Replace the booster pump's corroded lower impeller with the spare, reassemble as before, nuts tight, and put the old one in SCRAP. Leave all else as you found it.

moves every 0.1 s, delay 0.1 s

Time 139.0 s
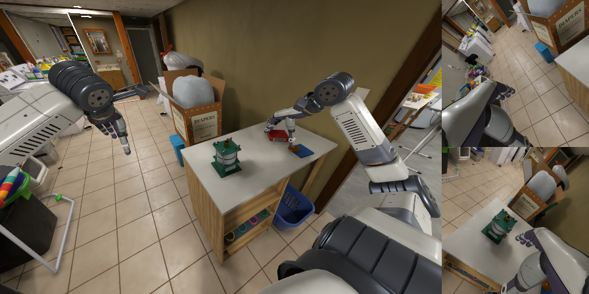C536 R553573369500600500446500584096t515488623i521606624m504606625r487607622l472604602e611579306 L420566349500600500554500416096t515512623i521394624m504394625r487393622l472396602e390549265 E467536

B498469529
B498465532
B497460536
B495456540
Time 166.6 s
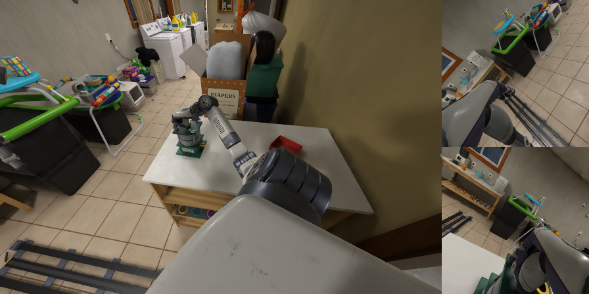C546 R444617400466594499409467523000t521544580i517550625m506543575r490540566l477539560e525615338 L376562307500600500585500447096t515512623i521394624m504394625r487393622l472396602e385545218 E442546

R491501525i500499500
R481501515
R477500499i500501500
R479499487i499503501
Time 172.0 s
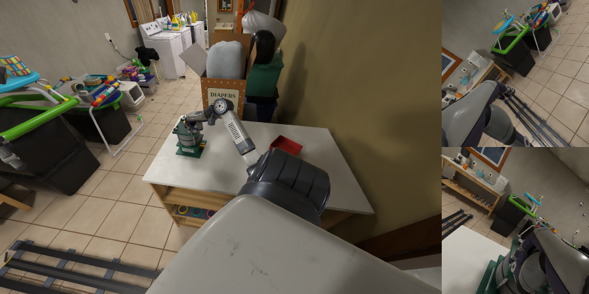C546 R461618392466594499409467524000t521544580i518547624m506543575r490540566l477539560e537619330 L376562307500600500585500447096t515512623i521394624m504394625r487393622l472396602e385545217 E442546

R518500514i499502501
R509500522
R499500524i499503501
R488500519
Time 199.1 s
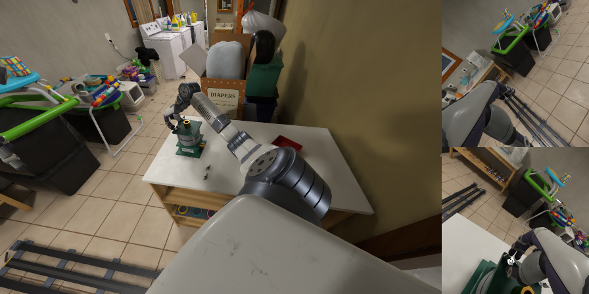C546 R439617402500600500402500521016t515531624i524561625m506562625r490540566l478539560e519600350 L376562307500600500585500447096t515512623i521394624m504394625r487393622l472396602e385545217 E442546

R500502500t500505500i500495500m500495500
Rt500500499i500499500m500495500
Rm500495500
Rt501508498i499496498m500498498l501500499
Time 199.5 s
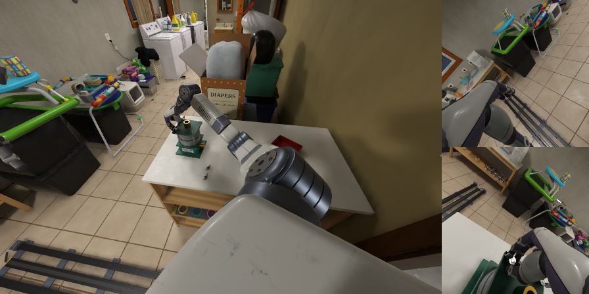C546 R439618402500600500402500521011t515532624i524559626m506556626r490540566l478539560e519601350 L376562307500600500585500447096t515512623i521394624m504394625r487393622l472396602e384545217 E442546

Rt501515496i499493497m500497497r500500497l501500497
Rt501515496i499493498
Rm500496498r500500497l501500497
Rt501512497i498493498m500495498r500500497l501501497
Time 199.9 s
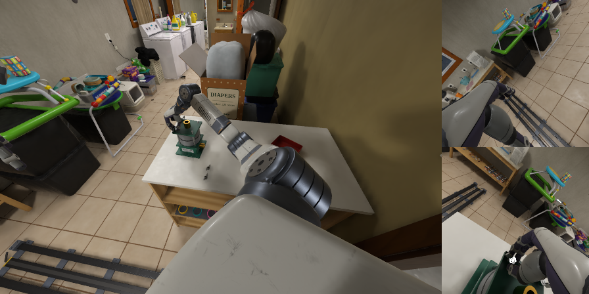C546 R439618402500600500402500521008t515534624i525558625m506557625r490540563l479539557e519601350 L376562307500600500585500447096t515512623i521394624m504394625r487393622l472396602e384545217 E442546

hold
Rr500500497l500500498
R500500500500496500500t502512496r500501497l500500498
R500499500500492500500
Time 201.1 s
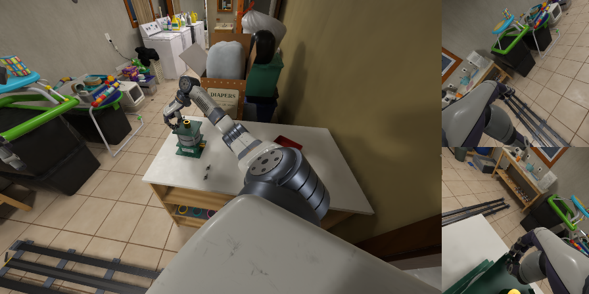C546 R439614401500600500402500480008t515534624i524558626m506556625r490542556l478541551e514594354 L376562307500600500585500447096t515512623i521394624m504394625r487393622l472396602e385545217 E442546

R510487484500505500500
R517496474499510500500
R522508467499514500500t501513496i498492497
R525518462500515500500t501514495i498491497m499494497
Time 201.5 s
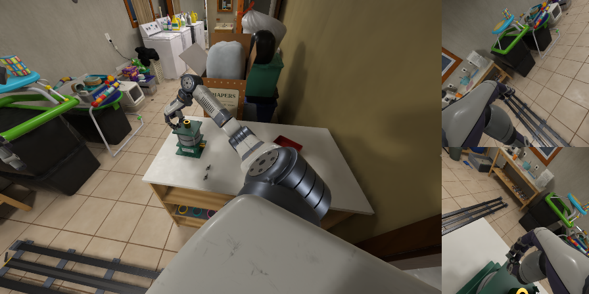C546 R444610394500600500401500489008t515534624i524558626m506556625r490543556l478542551e521597353 L376562307500600500585500447096t515512623i521394624m504394625r487393622l472396602e385545217 E442546

R525528462500515500500t502516495m499493497e541532471
R522533465500514500500t502517494i498490496e535531467
R517538472499510500500
R513542479499507500500
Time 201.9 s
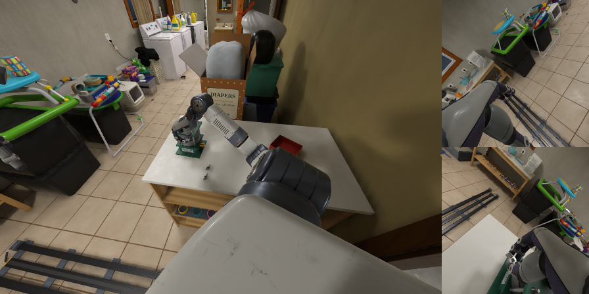C546 R454622378500600501401500511007t515535624i524558626m506556625r490543556l478542551e537610341 L376562307500600500585500447096t515512623i521394624m504394625r487393622l472396602e384545217 E442546

R510546484500506500500t502514496i498491497m500494497
R509549485500505500500
R509550486500505500500t502511497i499493498m500495498
R507547488500505499500m500496498
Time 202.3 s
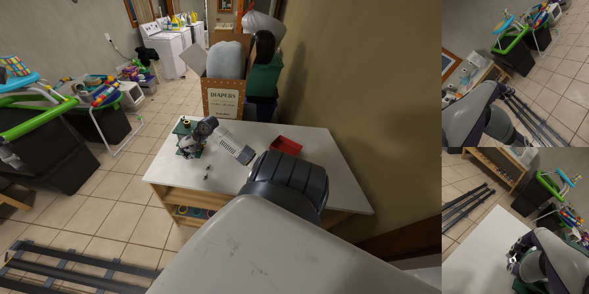C546 R459642371499600500402499519008t515534624i524558626m506556625r490543556l478542551e547618328 L376562307500600500585500447096t515512623i521394624m504394625r487393622l472396602e385545217 E442546

R504539493t501512496
R502529498e500508486
R500521499
R500515500
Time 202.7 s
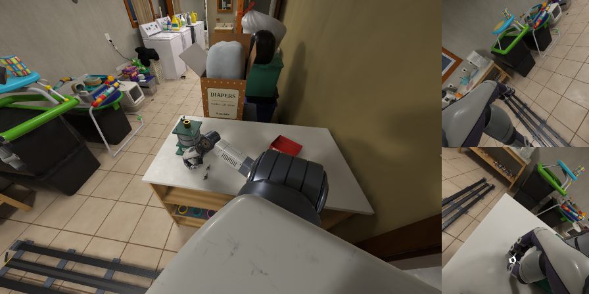C546 R460657368500600500403500523008t515535624i525558626m506557625r490543556l478542551e549623319 L376562307500600500585500447096t515512623i521394624m504394625r487393622l472396602e385545217 E442546

R500507500
hold
hold
hold
R500501500t501506499i499496499m500497499
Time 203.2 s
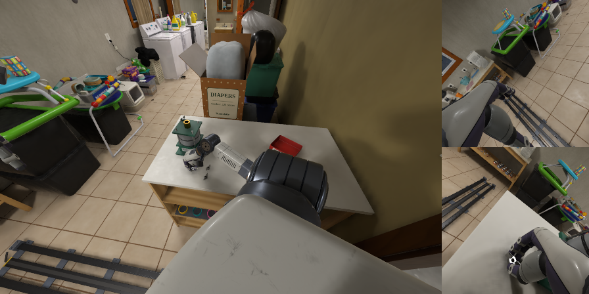C546 R460660368500600500403500523008t515535624i525558626m506557625r490543556l478542551e549624317 L376562307500600500585500447096t515512623i521394624m504394625r487393622l472396602e385545217 E442546

R500502500t500501500i500501500m500499500
Rt500498500i500502500m500502500
Rt500496500i500505500m500504500
Rt500490500i501512500m500512500r500499502l500499501
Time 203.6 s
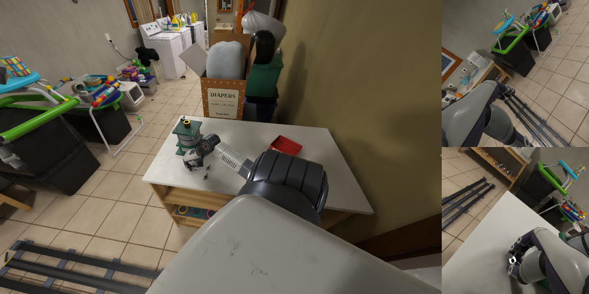C546 R460660369500600500403500523011t514533624i525559626m506558625r490543556l478542551e549624318 L376562307500600500585500447096t515512623i521394624m504394625r487393622l472396602e384545218 E442546

R500500500t501485500i501516500m500515500r501497503l500499504
R500490500t501484500i500515500m500510500r500498506l500499503
R500477501500500501500t501491499i498510499r500499504l501499505
R499461504t500501500i498500500r500500503
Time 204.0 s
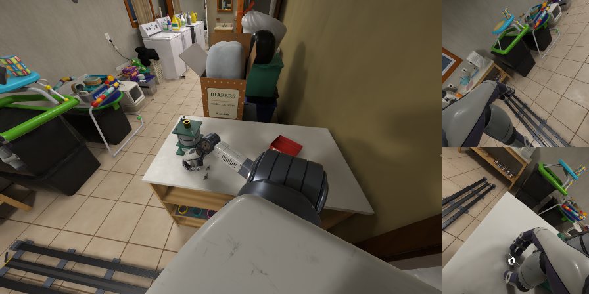C546 R460657368500600500403500523041t515518624i525576625m506572625r490540561l478540554e549623318 L376562307500600500585500447096t515512623i521394624m504394625r487393622l472396602e385545217 E442546

R498452506500499500500t500504500i499496500r500500502l501499504
R497448510t500504501r500500502
R496449513500499500500i500497500r500500502
R495450515500498500500r500500502e485484529
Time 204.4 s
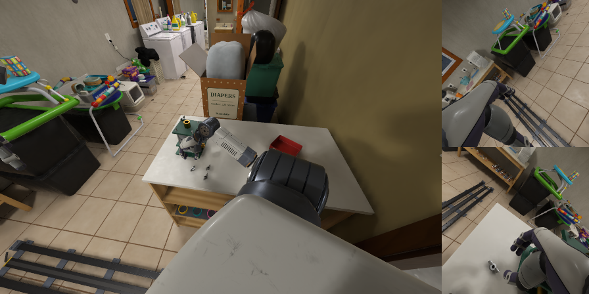C546 R459637372500600500402500522037t515521625i523573625m506572625r490540564l479539559e548619326 L376562307500600500585500447096t515512623i521394624m504394625r487393622l472396602e384545217 E442546

R495452516r500500502e484483528
R496463516499499500500e486483524
R495472518499498500500e487484520
R493476525500497500500
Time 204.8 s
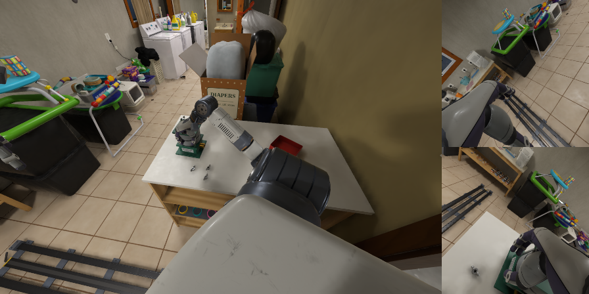C546 R458619378500600500402500520036t516521625i523572625m506572625r490540566l479539559e542612338 L376562307500600500585500447096t515512623i521394624m504394625r487393622l472396602e385545218 E442546

R490474533500497500500
R488474541500496500500
R487478545500496500500
R485484549501495500500
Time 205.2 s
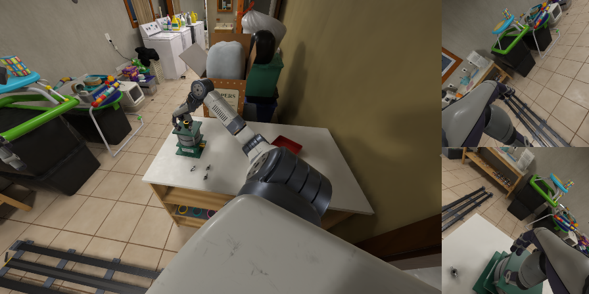C546 R453609393500600499401500514036t516521625i523572625m506572625r490540566l479539559e534602348 L376562307500600500585500447096t515512623i521394624m504394625r487393622l472396602e385545217 E442546

R485490551501495500500
R485496550501495500500
R485500548501496501500
R488504537501497501500
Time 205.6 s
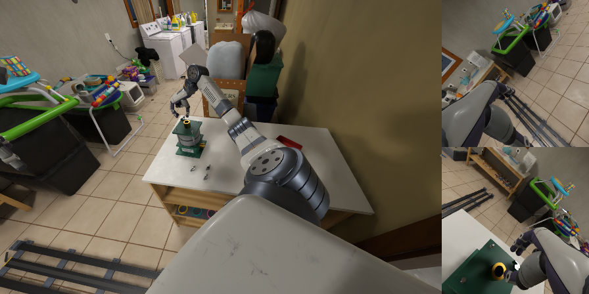C546 R447605415500600499400500507036t516521625i523572625m506572625r490540566l479539559e519589357 L376562307500600500585500447096t515512623i521394624m504394625r487393622l472396602e384545217 E442546

R493508524501498500500
R496507511
hold
hold
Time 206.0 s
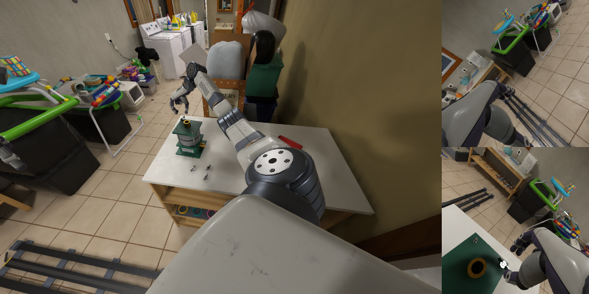C546 R444607423500600500400500504036t516521625i523572625m506572625r490540566l479539559e509580359 L376562307500600500585500447096t515512623i521394624m504394625r487393622l472396602e385545217 E442546

R500500500
Rt499506499i500496500m500495500
R500503500500504500500
R500507500500509500500t500505500i500496500m500495500
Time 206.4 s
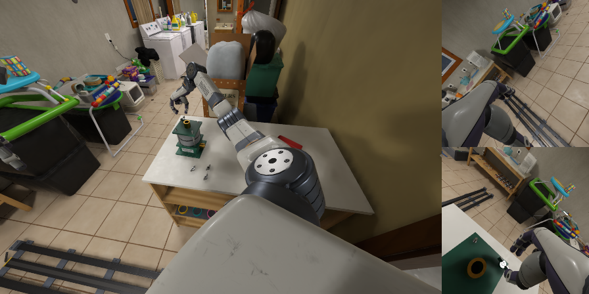C546 R444607424500600500400500505030t515524624i523570625m506570625r490540566l479539559e509581359 L376562307500600500585500447096t515512623i521394624m504394625r487393622l472396602e385545217 E442546

R500509500500513500500t501504499i500499499m500499499
R500509500500514500500t500501500i500498500m500499500
R500513500500510500500t500504499i500498500m500497499r500500499
R500518500500506500500t501509497i500495499m500494498r500500497l500500498
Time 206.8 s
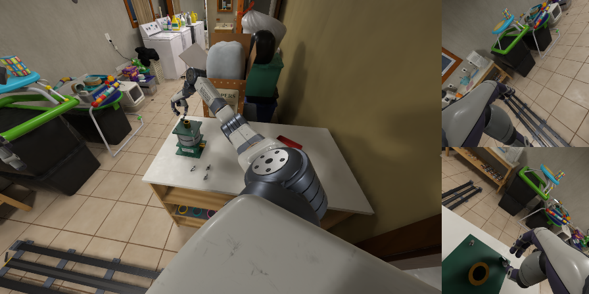C546 R444611424500600500403500523023t515528624i523567625m506567625r490540566l479539559e512586358 L376562307500600500585500447096t515512623i521394624m504394625r487393622l472396602e384545217 E442546

R500518500t500502500i500499500m500499500r500501500l500500501
R500515499t500495501i500502500m500503501r500500501l500500501
R500508500t499493502i500503501r500500502
R500503500
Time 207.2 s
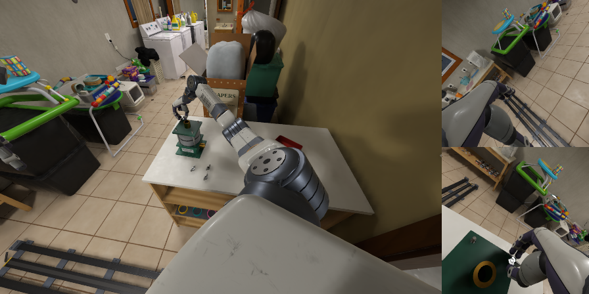C546 R444618423500600500403500526021t515530624i523566625m506565625r490540566l479539560e514590356 L376562307500600500585500447096t515512623i521394624m504394625r487393622l472396602e385545217 E442546

hold
hold
Rt500506500i500495500m500496500
hold
Rt500505500i500495500m500496500
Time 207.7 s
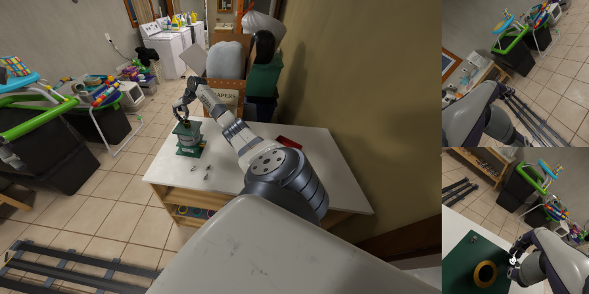C546 R444618423500600500403500526019t515530624i523564626m506564625r490540566l479539560e514590356 L376562307500600500585500447096t515512623i521394624m504394625r487393622l472396602e385545217 E442546

Rt500504500i500495500m500496500
Rt500504500i500495500m500496500
Rt500499500m500495500
Ri500500499m500495500
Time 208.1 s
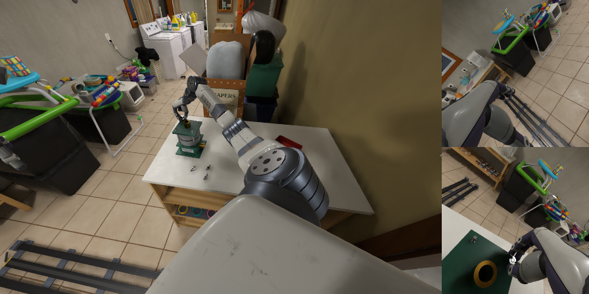C546 R444618423500600500403500526011t515533625i524560626m506559625r490540566l479539560e514590356 L376562307500600500585500447096t515512623i521394624m504394625r487393622l472396602e384545217 E442546

R500500500m500495500
Rt500503499i500498499m500500499
Rt501509498i499494499m500498498r500500499l500500499
Rt501512497i499493499m500497498r500500497l501500497
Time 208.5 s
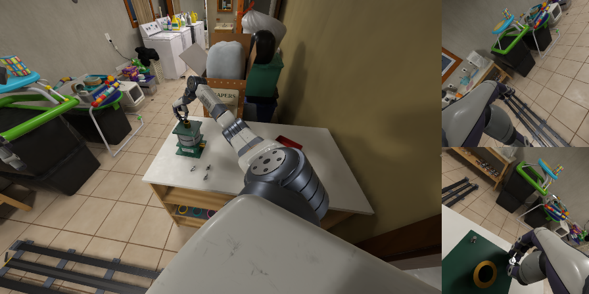C546 R444618423500600500403500526011t515532624i524559625m506557625r490540566l479539560e514590356 L376562307500600500585500447096t515512623i521394624m504394625r487393622l472396602e385545217 E442546

Rt501510498i499495499
Rt501510497i499494498m500496498r500500497l501501497
Rt501512496i499492497m500495497r500500497
Rm500495498r500500497l500500498
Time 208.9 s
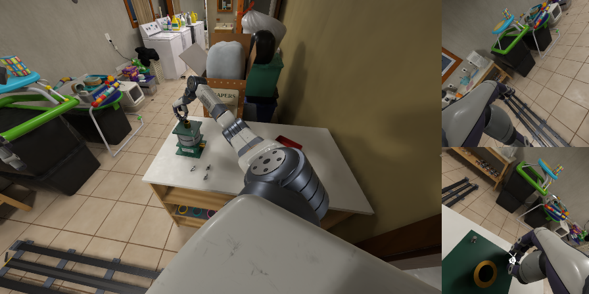C546 R444618423500600500403500526008t515534624i524558626m506556625r490540562l479540556e514590356 L376562307500600500585500447096t515512623i521394624m504394625r487393622l472396602e385545217 E442546

Rr500500497l500500498
Rr500500497l500500498
hold
Rr500501498l500501498
hold
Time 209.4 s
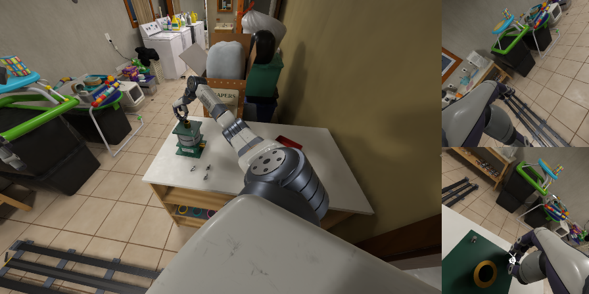C546 R444618423500600500403500526008t515534624i525558625m507556625r490540558l479540553e514590356 L376562307500600500585500447096t515512623i521394624m504394625r487393622l472396602e385545217 E442546

hold
R500500500500496500500r500501499l500501499
R500499500500491500500
R500498500500487500500
R500498500500484500500r499501499
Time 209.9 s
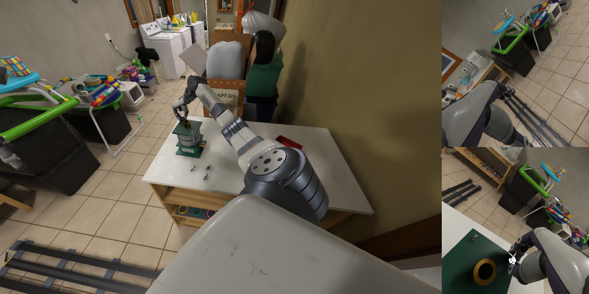C546 R444618423500600500402500520008t515534624i525558625m507556625r490541557l478542551e513589357 L376562307500600500585500447096t515512623i521394624m504394625r487393622l472396602e385545217 E442546

R500497500500482500500
R500495500500483500500
R500490500500485500500
R500485499500488500500
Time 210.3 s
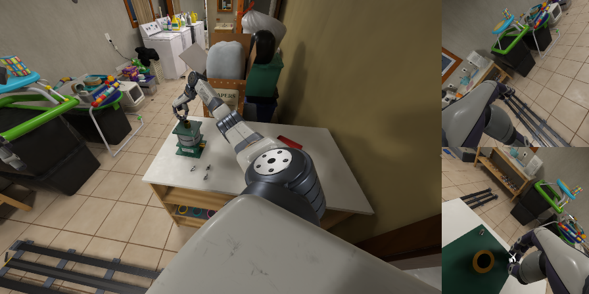C546 R444616423500600500400500495008t515534624i525558625m507556625r490542556l478542551e508582359 L376562307500600500585500447096t515512623i521394624m504394625r487393622l472396602e385545217 E442546

R501477498500493500500t502511496m499496498r500501500
R502473494
R504479483500503500500
R506488470500506500500
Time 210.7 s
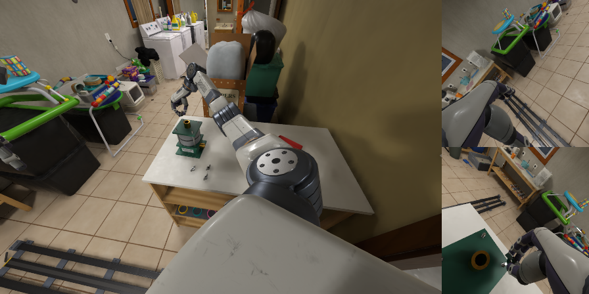C546 R445608422500600500401500484008t515534624i525558625m506556625r490543556l478542551e506576360 L376562307500600500585500447096t515512623i521394624m504394625r487393622l472396602e385545217 E442546

R508497458499508500500t502512497i498492497
R510501451499509500500t502515496i497490497m500495498
R510506450499508500500t502516495i497490496m500494498
R510512452499507500500i497489496
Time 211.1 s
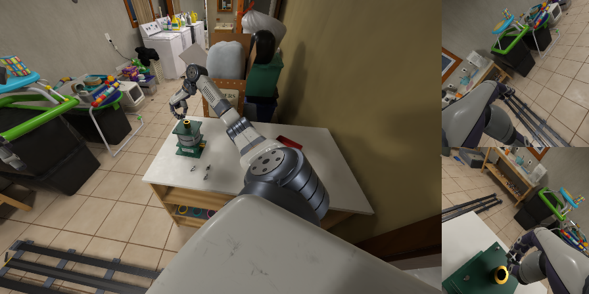C546 R448605406500600501400500495007t515534624i524558625m506556624r490543556l478542551e520591356 L376562307500600500585500447096t515512623i521394624m504394625r487393622l472396602e384545217 E442546

R509521455499506500500
R508530458499506500500i498489496e525531475
R508537460499506500500
R507540461499506500500
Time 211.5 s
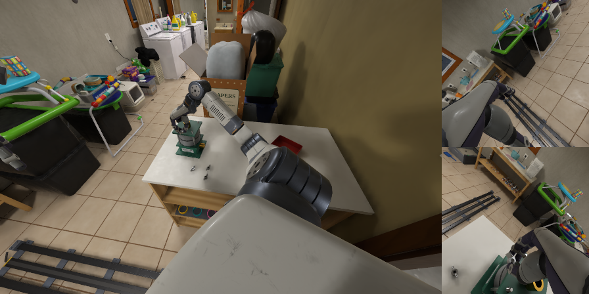C546 R452613387500600501400500504007t515535624i523558626m506555625r490543556l478542551e533604347 L376562307500600500585500447096t515512623i521394624m504394625r487393622l472396602e384545217 E442546

R507541462500506500500
R507542463500506500500
R507543465499506500500
R507544464499505500500t501513495i498490496m500497498e517522461
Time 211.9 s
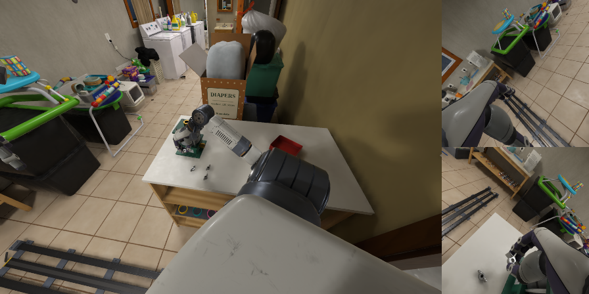C546 R455630371500600500401500513007t515535624i524558626m506555625r490543556l478542551e543615333 L376562307500600500585500447096t515512623i521394624m504394625r487393622l472396602e385545217 E442546

R507543467500505500500t501511497i498491497m500498499
R506542469500505500500
R504537479500503499500
R501530491
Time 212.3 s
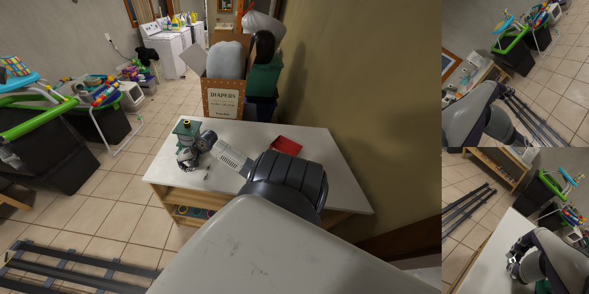C546 R458649356500600500402500521008t515534624i523558626m506556625r490543556l478542551e551624316 L376562307500600500585500447096t515512623i521394624m504394625r487393622l472396602e385545217 E442546

R500524498
R500517500
R500508500
R500502500
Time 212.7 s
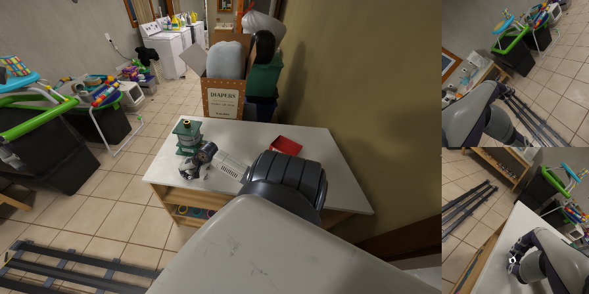C546 R458659354500600500402500522008t515534624i523558626m506556625r490543556l478542551e552625311 L376562307500600500585500447096t515512623i521394624m504394625r487393622l472396602e385545217 E442546

R500500500
hold
Rt501509497i499493497m500498499
R500501500t500503499i500497499m500499500
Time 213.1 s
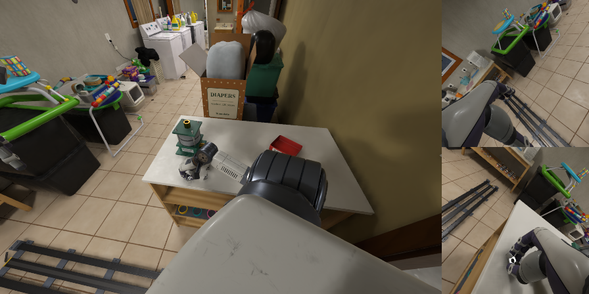C546 R458660354500600500402500522008t515534624i523558626m506556625r490543556l478542551e552625312 L376562307500600500585500447096t515512623i521394624m504394625r487393622l472396602e385545217 E442546

Rt500499500i500501500m500501500
Rt500497500i499503500m500503500
Rt500495500i500505500m500505500
Rt500485500i501516500m500518500r500499504l500500502
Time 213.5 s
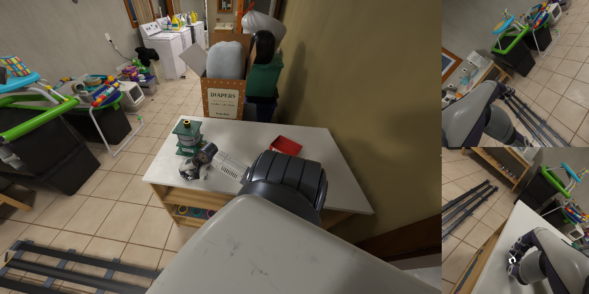C546 R458660354500600500402500522011t515532624i524560626m506557625r490543556l478542551e552625312 L376562307500600500585500447096t515512623i521394624m504394625r487393622l472396602e385545218 E442546

R500500500t500475499i501526499m500523500l500499503
R500491500t500475498i500525498m500517500r500497504l501497504
R500479501t500488499i499516498r500499505l501498505
R499466507t500501500i499500500r500499505l500500503
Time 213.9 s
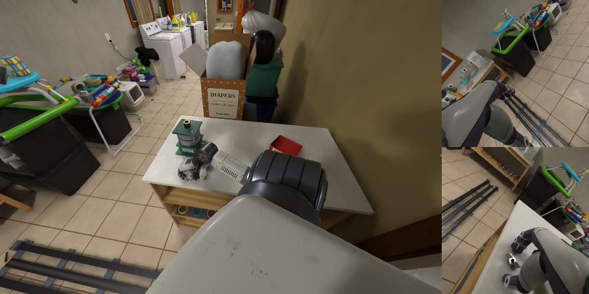C546 R458659354501600500402501522057t515510624i524584625m506579625r490541560l478540554e552625312 L376562307500600500585500447096t515512623i521394624m504394625r487393622l472396602e385545217 E442546

R499459514t500506501i500494501r500501503l500500503e492494520
R498457523t500505501i500493501r500500502
R497457530i500496501
R497459533500501500500l501500501
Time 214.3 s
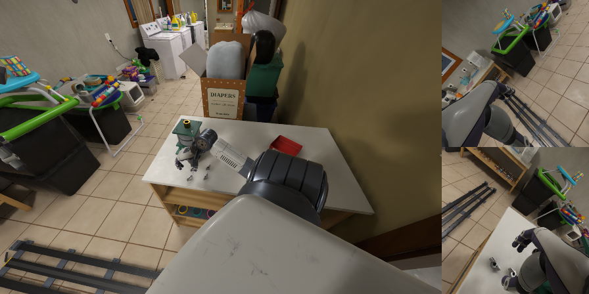C546 R457642359500600500402500522056t515511624i524583625m506581625r490541565l478539559e549622320 L376562307500600500585500447096t515512623i521394624m504394625r487393622l472396602e384545218 E442546

R497458534
R497459533
R497461532
R497464534
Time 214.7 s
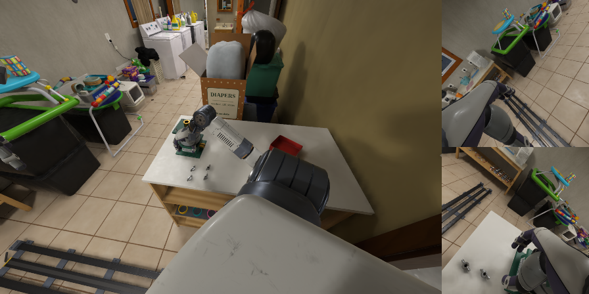C546 R456625373500600500403500523054t515512625i523581625m506581625r490540566l479539559e543614334 L376562307500600500585500447096t515512623i521394624m504394625r487393622l472396602e385545217 E442546

R497468536
R496471541
R495474545
R496480547
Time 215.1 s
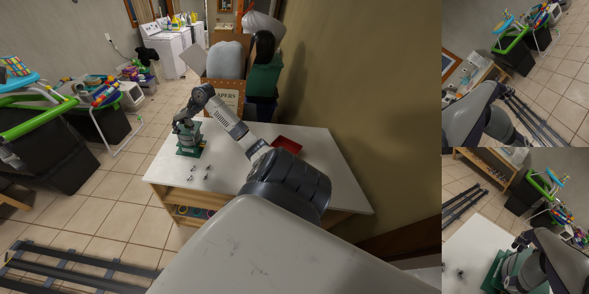C546 R455611389500600500403500523054t515512625i523581625m506581625r490540566l479539559e536604346 L376562307500600500585500447096t515512623i521394624m504394625r487393622l472396602e385545217 E442546

R496488547
R497499537
R498507524
R499507512
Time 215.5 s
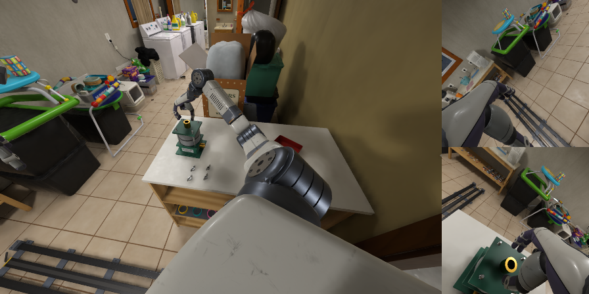C546 R453605407500600499403500523054t515512625i523581625m506581625r490540566l479539559e527595354 L376562307500600500585500447096t515512623i521394624m504394625r487393622l472396602e385545217 E442546

R499503504
hold
hold
R500510500t500504500i500495500m500495500
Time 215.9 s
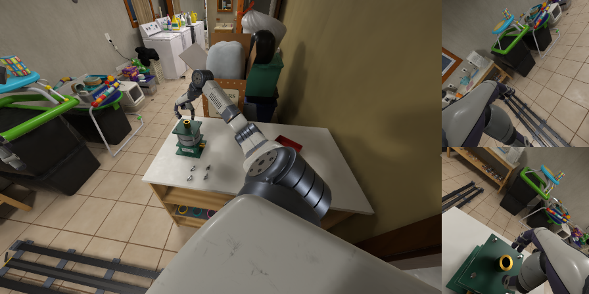C546 R453607411500600500403500523054t515512625i523581625m506581625r490540566l479539559e526594354 L376562307500600500585500447096t515512623i521394624m504394625r487393622l472396602e385545217 E442546

R500519500t500505500
R500521500i500495500m500495500
R500518500t500504500i500495500m500495500
R500515500t500504500i500495500m500495500
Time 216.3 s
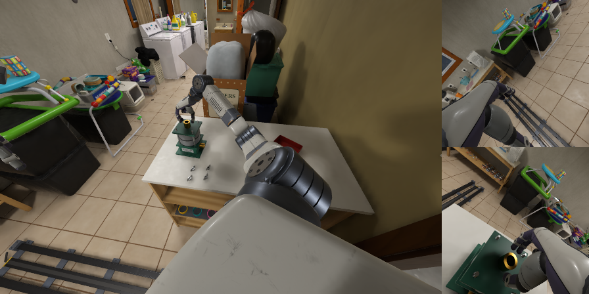C546 R453613410500600500403500523045t515516625i523576625m506576625r490540566l479539559e527597353 L376562307500600500585500447096t515512623i521394624m504394625r487393622l472396602e385545217 E442546

R500511500t500504500i500495500m500495500
R500506500t500505500i500495500m500495500
Rt500505500i500495500m500495500
Rt500505500i500495500m500495500
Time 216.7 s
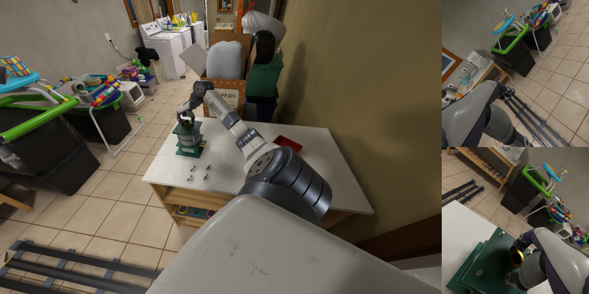C546 R453618411500600500403500523034t515521625i523570626m506570625r490540566l479539559e528598351 L376562307500600500585500447096t515512623i521394624m504394625r487393622l472396602e385545217 E442546

Rt500505500i500499500m500495500
Rt500500499m501495500
Rt500505499i500496499m500498499
Rt501515497i499491498m500495498r500500498l500500498
Rt502520495i499489497m499492496r500500497
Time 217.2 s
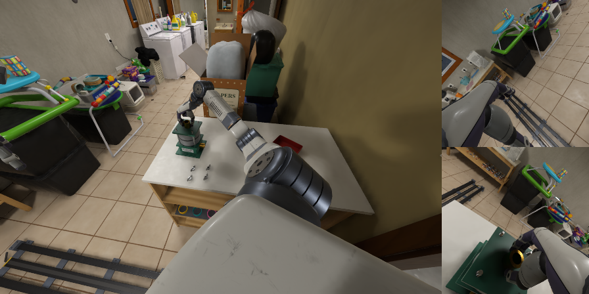C546 R453618411500600500403500523028t515523624i524568626m506565626r490540566l479539559e528598351 L376562307500600500585500447096t515512623i521394624m504394625r487393622l472396602e385545217 E442546

Rr500500497l501500497
Rt502519495i499489497m500491497r500500497
Rr500500497l501500498
Ri498489497r500500497l500500498
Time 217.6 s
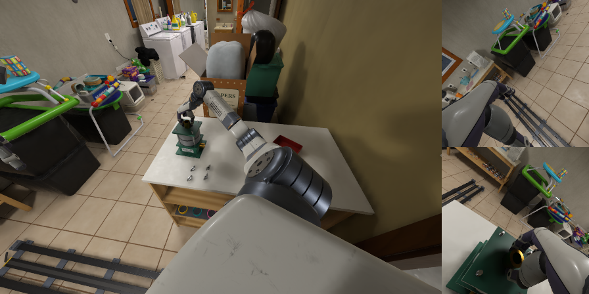C546 R453618410500600500403500523024t515526624i524567625m506564625r490540562l479539556e528598351 L376562307500600500585500447096t515512623i521394624m504394625r487393622l472396602e385545217 E442546

hold
Rt503519495r500501497l500500498
hold
Rr500501498l500501498
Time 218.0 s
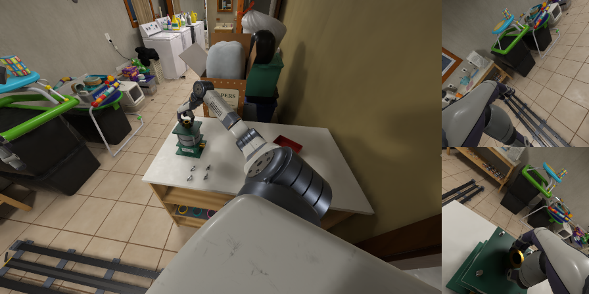C546 R453618411500600500403500523025t515526624i524566625m506564625r490541559l479539553e528598351 L376562307500600500585500447096t515512623i521394624m504394625r487393622l472396602e385545217 E442546

hold
Rr500501498l500501499
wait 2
R500496500r499501499l500501499
R501493500
R500490500t503520494i498488497m499491496
